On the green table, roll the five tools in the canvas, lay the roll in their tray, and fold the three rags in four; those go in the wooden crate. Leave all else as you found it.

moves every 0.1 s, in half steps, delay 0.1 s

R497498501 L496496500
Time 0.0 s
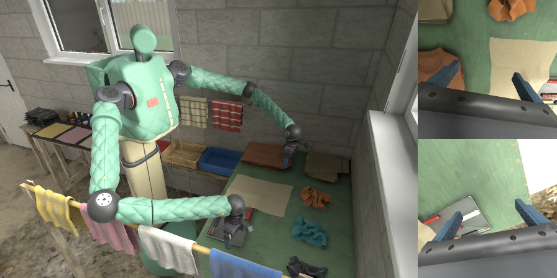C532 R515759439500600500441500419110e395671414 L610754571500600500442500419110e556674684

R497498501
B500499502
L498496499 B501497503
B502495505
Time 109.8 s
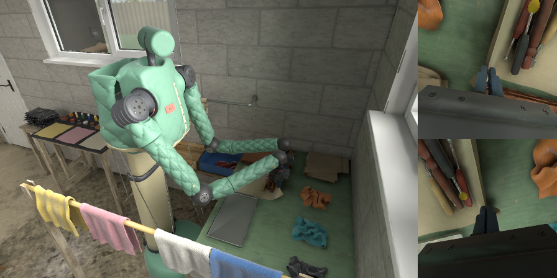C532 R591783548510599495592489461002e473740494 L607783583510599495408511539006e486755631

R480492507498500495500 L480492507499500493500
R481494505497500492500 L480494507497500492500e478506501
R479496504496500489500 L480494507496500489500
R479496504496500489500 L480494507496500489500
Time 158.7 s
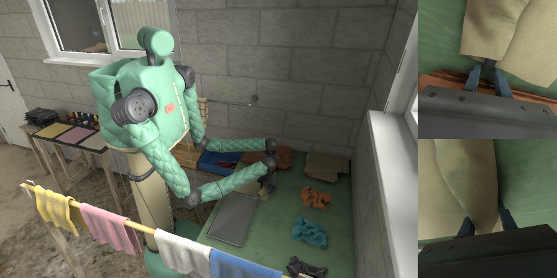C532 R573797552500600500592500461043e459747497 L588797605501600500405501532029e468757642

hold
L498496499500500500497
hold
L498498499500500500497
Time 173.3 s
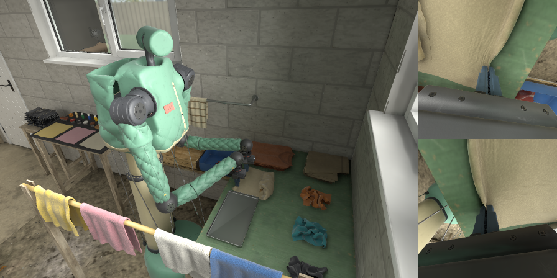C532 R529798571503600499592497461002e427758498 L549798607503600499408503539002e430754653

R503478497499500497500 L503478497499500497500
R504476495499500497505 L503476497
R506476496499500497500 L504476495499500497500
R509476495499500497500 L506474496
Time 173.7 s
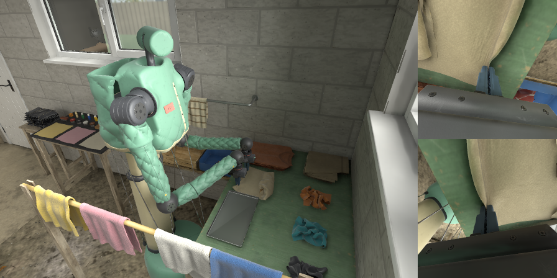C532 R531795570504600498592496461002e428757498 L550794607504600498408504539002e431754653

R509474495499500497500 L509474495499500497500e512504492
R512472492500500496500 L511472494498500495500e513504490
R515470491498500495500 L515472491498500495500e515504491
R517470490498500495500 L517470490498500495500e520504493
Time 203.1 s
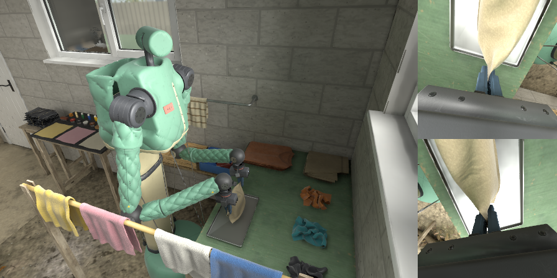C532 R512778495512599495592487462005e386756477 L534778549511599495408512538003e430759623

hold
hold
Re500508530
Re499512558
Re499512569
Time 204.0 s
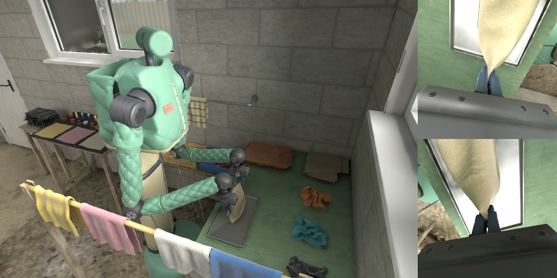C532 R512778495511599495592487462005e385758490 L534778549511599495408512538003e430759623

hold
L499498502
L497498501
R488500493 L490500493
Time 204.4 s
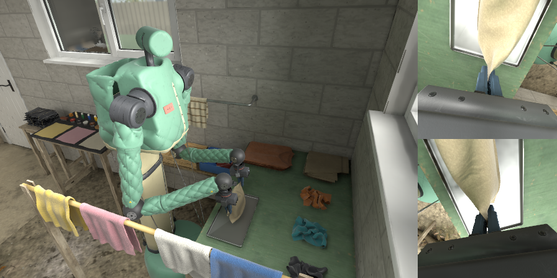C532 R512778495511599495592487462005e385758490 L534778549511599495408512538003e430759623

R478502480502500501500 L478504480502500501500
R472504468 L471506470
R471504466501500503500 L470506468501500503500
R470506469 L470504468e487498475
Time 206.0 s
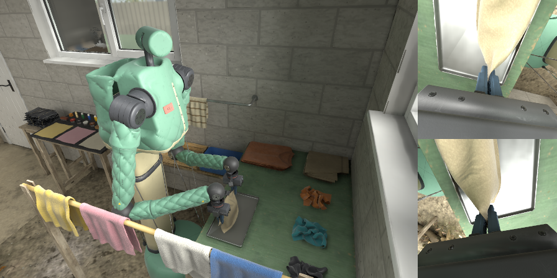C532 R500782482508600497592491462005e373755483 L522782536508600497408509539003e426758618

hold
hold
hold
R502500501 L504502502
R507504499499500502500 L507504499501500503500
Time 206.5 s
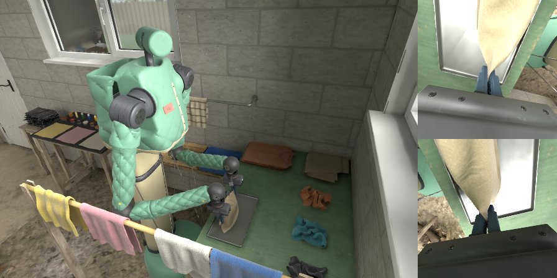C532 R500782482508600497592491462005e373755483 L523782536508600497408509539003e426758618

R510506498 L510506498
R512506497501500503500 L512506497
R512506498 L512508497499500502500
R512506498 L512506498501500503500
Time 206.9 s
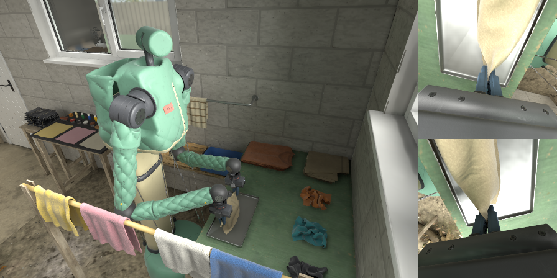C532 R503784481507600497592493462005e376755482 L525784535507600498408507539003e428759616

R511504496501500503500 L512504498
R512504497 L512504497
R515504496 L513506495499500502500
R515506496 L515506496501500503500
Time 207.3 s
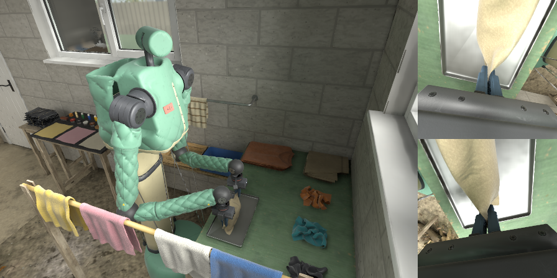C532 R506785480505600498592495462005e379756482 L528786534506600498408506539003e431759615

R516504494501500503500 L518504495501500503500
R518504495 L519504495
R518504495501500503500 L518506495499500502500
R518506495 L517506496501500503500
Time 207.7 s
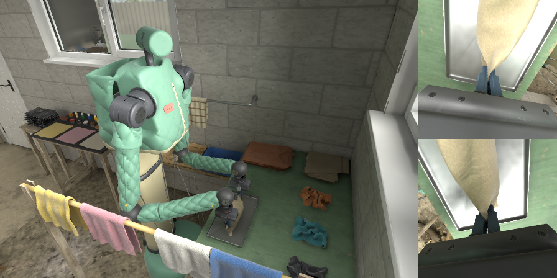C532 R510787478503600499592497462005e384756480 L532788532504600499408504539003e436759612

R515506496e523504503 L514506497
R511508496501500503500 L512508498501500503500
R508508497 L509510499
R505510498 L506512501
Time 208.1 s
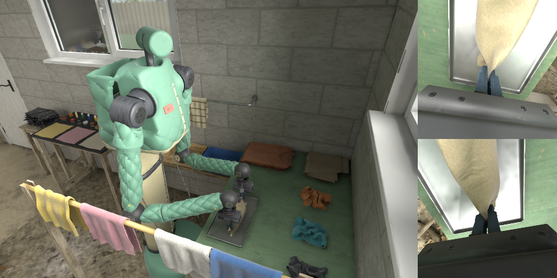C532 R512789477502600500592498462005e387757481 L535789531502600500408502539003e439760611

R503514499 L506516501
R503516499499500502500 L506516502499500502500
R503518499 L503518503e504498491
R503520499 L501520503
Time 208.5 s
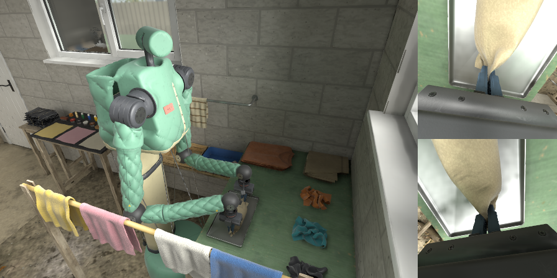C532 R513793476501600499592499462005e388757480 L536793531501600500408501539003e440760610

R500512500502500501500 L499512502
L501502503
hold
hold
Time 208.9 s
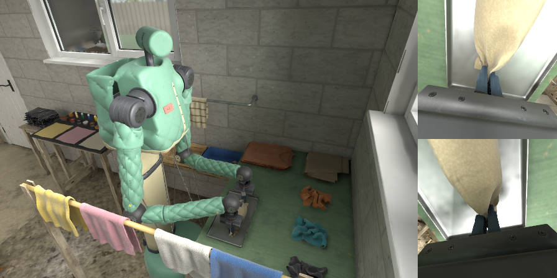C532 R513795476500600500592500462005e389757480 L536795531501600500408501539003e439759610

hold
hold
R499498502498500499540 L498498504502500501540
R499498502498500499540 L498498504502500501540
R499498502500500500540 L499498502500500500540
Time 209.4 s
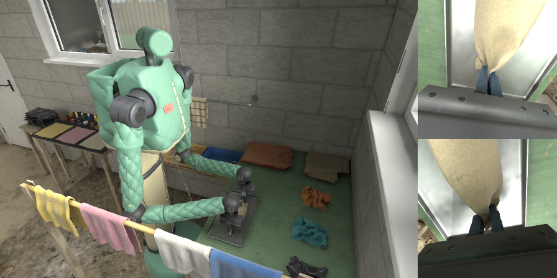C532 R514795476501600500592499462024e389757480 L536796531500600500408500539009e440759610

R499498502500500500520 L499498502500500500535
hold
hold
hold
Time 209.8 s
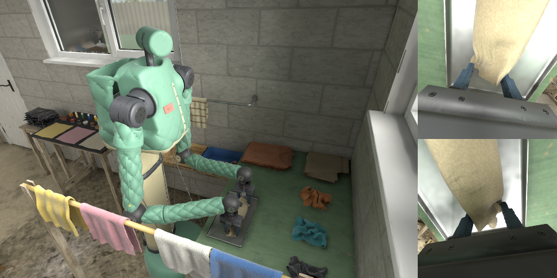C532 R514796476500600500592500462055e389757480 L536796531500600501408500539055e440760610

hold
hold
hold
R499488502500500500515 L499488502498500499515
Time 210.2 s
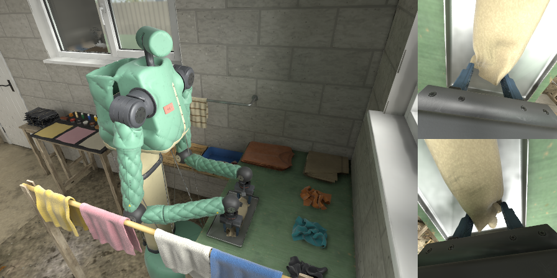C532 R514796476500600500592500462055e388757480 L536796531500600501408500539055e440760610

R497478501 L499478502
R497470501 L500472504
R497466501 L500468504
R500464500e513502501 L501464507
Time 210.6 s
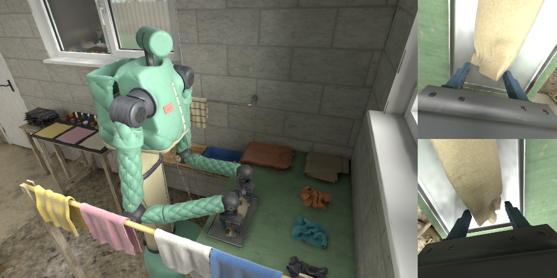C532 R513791475501600500592500462070e389757480 L536792531500600500408500539070e440760610

R500462500 L501462507
R504458502498500495500 L507458509498500495500
R507456499496500489500 L512456512496500489500
R510450498495500487500 L519452517495500487500e506500507
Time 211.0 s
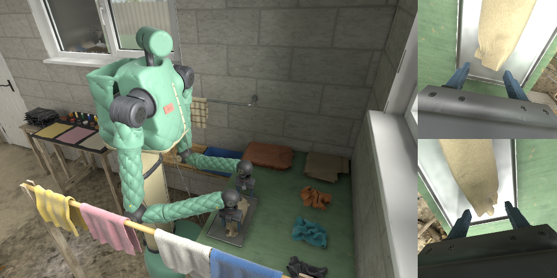C532 R514783475504600499592496462070e389757479 L538783533504600499408504539070e441760611

R512450497494500489500 L521452518495500487500
R510466498495500491500 L515466511
R504486500
L501498503
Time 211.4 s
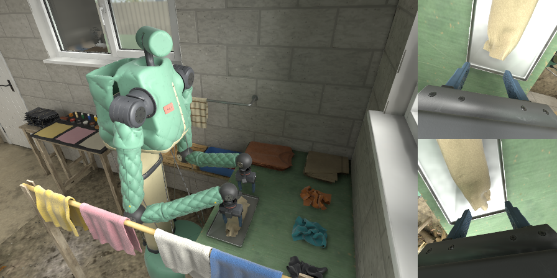C532 R516776474510599496592489462070e390756478 L541776534510599496408511539070e442760612

hold
hold
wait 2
L498500504
hold
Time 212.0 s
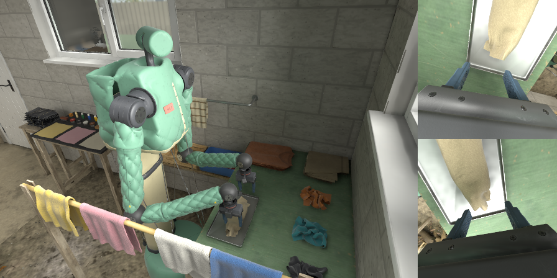C532 R516776474510599496592489462070e390756478 L541776535510599496408510539070e442760612

hold
hold
B503500500
B511500500
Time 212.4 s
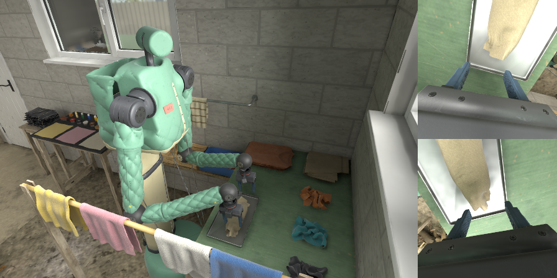C532 R516776474510599496592489462070e390756478 L541777535510599496408510539070e442760612

B521500500
B530500500
B534500500
B532500500
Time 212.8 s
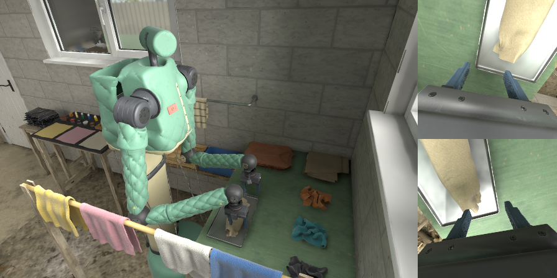C532 R525776470510599496592489462070e397756475 L550777531510599496408511539070e449760609

B525500500
B514500500
hold
hold
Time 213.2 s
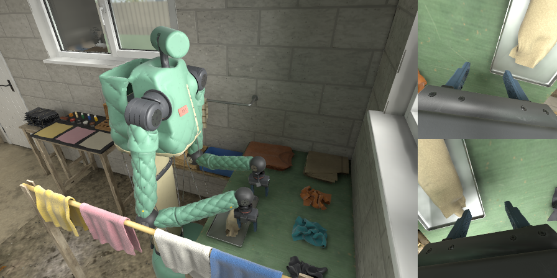C532 R533777467510599496592490462070e406756471 L559777527509600497408510539070e458760606

R497496503
L504500500
hold
hold
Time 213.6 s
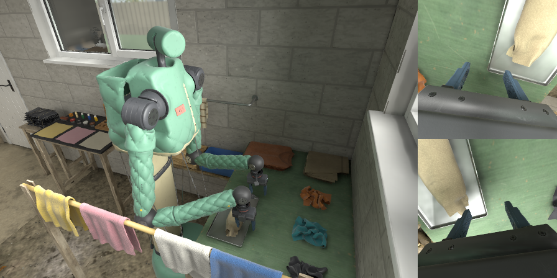C532 R532776467510599496592489462070e406756471 L557776528510599496408511539070e458760605

hold
hold
R526492520500498500495 L526492516500500500495
R559490534 L557490524
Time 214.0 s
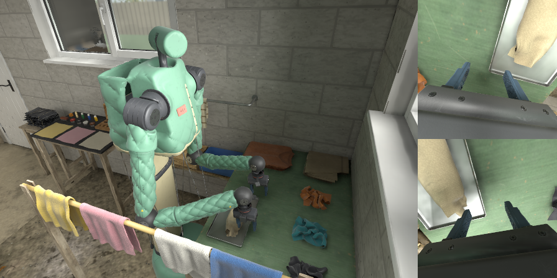C532 R534776468510599496592489462070e408756471 L559776528510599496408510539070e460760605

R580492543499498502500 L579492530499500502500
R578496542501498503500 L578494527499500502495
R575494539501496503495e585502521 L574494525501500503500e563498490
R571492537 L569492523502500501495e559496489
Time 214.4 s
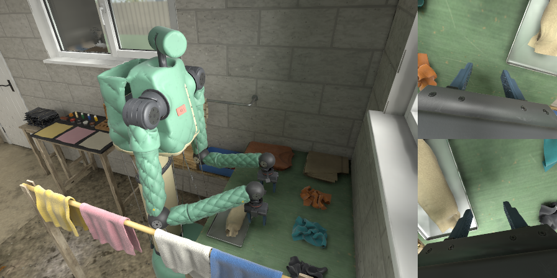C532 R551775476508600497593491464060e426757474 L576775534508600497408509539060e473760605

R570490539500496500495 L569492523500500500500
R570492539 L568492525500500500495
R569494536499498502495 L569494523
R573496538501498503500 L572494520501500503495
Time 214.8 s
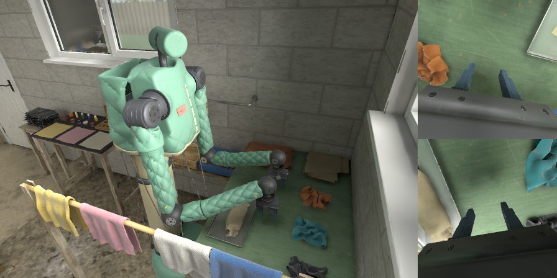C532 R566774484507600497594492466050e441756478 L590774538507600497408508539050e485759604

R575496534501496503495 L571498517
R575496534 L569496517500500500495e562486487
R573496533500498500495 L567496516500500500500
R570496534500498500500e578480527 L566494513500500500495
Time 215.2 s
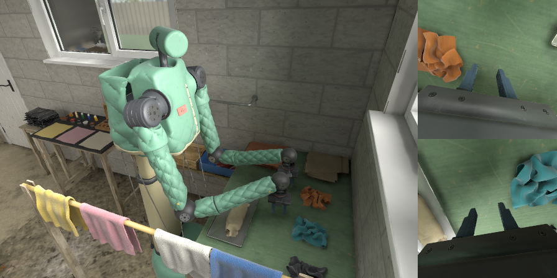C532 R582774491505600497594494468040e457753482 L605775541506600497408506539040e497756603

R569496532500496500495 L566496513
R571496533502496501500 L567496511500500500497
R572496529502496501495 L567496511501500503500
R572498531502496501500 L566496509501498503500
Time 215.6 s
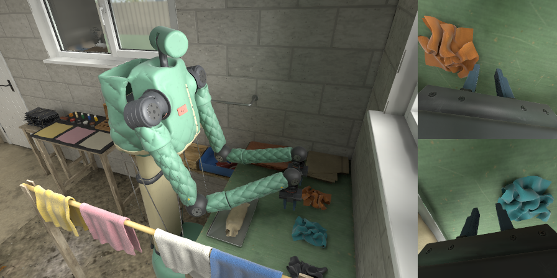C532 R595774497504600498595495470030e468750485 L618774544505600498408506539032e506754603

R571500528500494500500 L564498508e563476481
R572498529500494500500 L565500506502498501500e561474480
R571500526500494500500 L565500506
R571500528502494501500 L563500505
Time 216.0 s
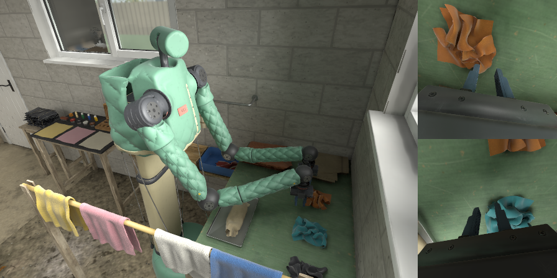C532 R611775503503600498596496473030e483743489 L632775545503600499407503538032e517749600

R569504527502494501500 L563502505500498500500
R571502528502494501500 L564504503499498502500
R570506524500496500500 L564504503
R572504525500496500500 L563506501502498501500
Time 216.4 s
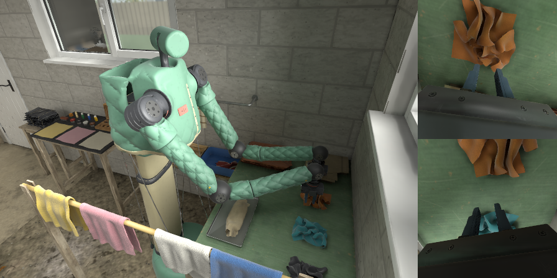C532 R628777509502600499598498478030e501732493 L648777547502600499407502537032e532742598

R569506523502494501500 L561506500502498501500
R570504524502494501500 L562504498
R571506522500494500500 L561506500500498500500e566450472
R565506521500496500500 L555506498e565450471
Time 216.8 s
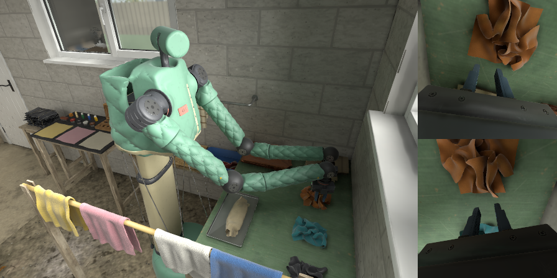C532 R644779514500600500598500482030e517718498 L661779547500600500407501536032e543735595

R538502512 L536502498500500500500e549460477
R511496505
hold
hold
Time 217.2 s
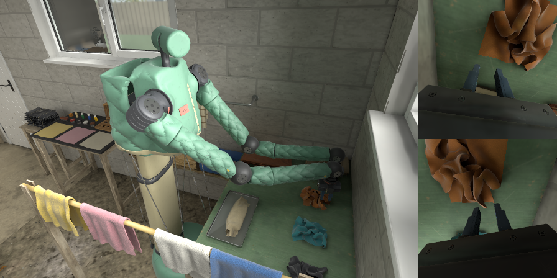C532 R649780516500600500598500483030e522712500 L666780546500600499407500536032e547732593

hold
hold
R499498497 L501498498
R498498495 L500498496
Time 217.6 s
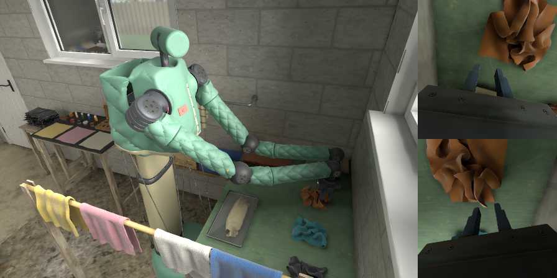C532 R649780516500600500598500483030e523711500 L666780546500600500407500536032e547731593

hold
hold
hold
R516508503500490500500 L503508488500506500500
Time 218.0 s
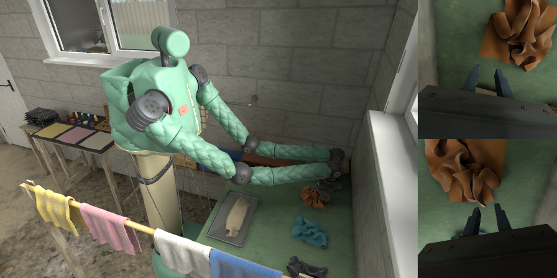C532 R649780515500600500598500483030e522712500 L666780546500600500407500536032e547731593

R536524507500482500500 L512524477500512500500
R536526507500480500500 L513530475500514500500
R513514501500486500500 L507528483500512500500
L500512489501508498500
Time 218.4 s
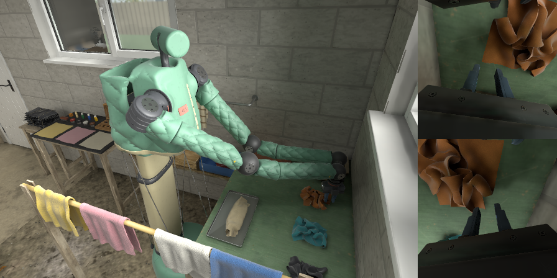C532 R657786516500600500600500495030e534696504 L669787542500600500410500544032e551728591

L498498495501504498500
L494492498
hold
hold
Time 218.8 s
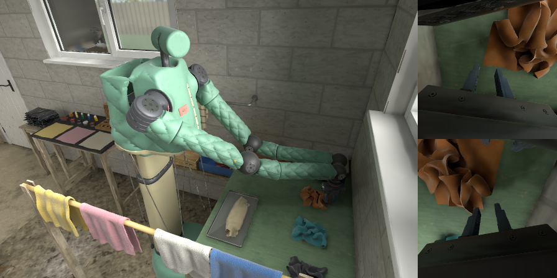C532 R656786516500600500600500495030e533698503 L669787541500600500411500545032e550728591

hold
hold
Re525464502
Re522478499 Le518494488
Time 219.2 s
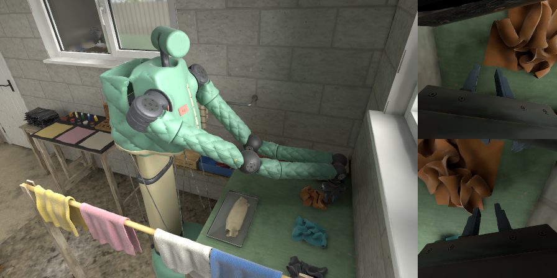C532 R657786517500600500600500495030e533698503 L669787541500600500411500545032e551728591

Re519488502 Le520502489
Re519494506 Le519506491
Re519500506 Le521510492
Re518506503 Le521516492
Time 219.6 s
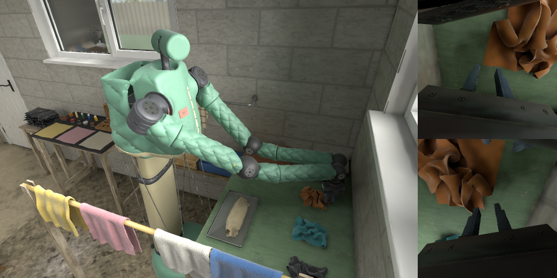C532 R656786516500600500600500495030e531706500 L669787541500600500411500545032e551733591

Re519510502 L498494499e521520492
Re519512502 Le521522492
Re518512503 Le521522492
Re520512504 Le521522492
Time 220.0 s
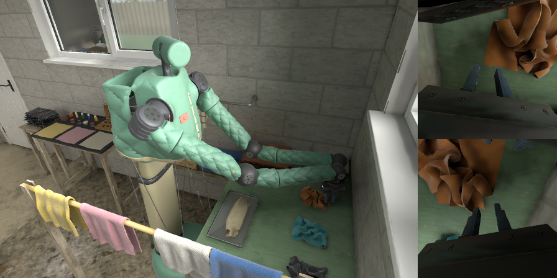C532 R656785516500600500600500495030e529716499 L669787541500600500411500545032e551741591

Re521512502 Le521522492
Re521514502 Le521522492
R496496498e521514502 Le521522492
Re521514502 Le521522492
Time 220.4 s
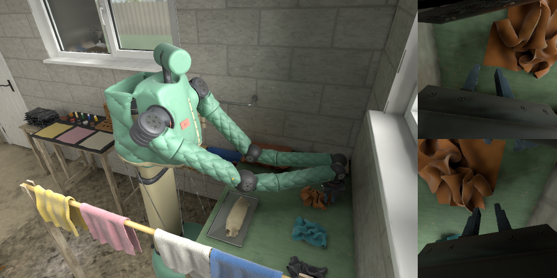C532 R656785516500600500600500495030e529725497 L669787541500600500411500545032e552748591

Re521514502 Le521522492
R496498498e521514502 L498496499e521522492
Re520506504 Le521516492
Re519498506 L498496499e518508493
